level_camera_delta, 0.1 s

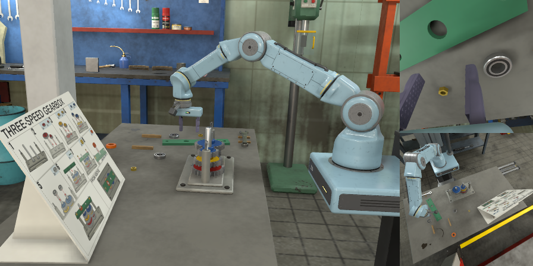R -60 397 1525, 0 100 1, -99 0 16, 54. Base. Camera 448, 1 26 96, 100 -2 0

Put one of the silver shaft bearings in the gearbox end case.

R485499504500453500500 B500500500
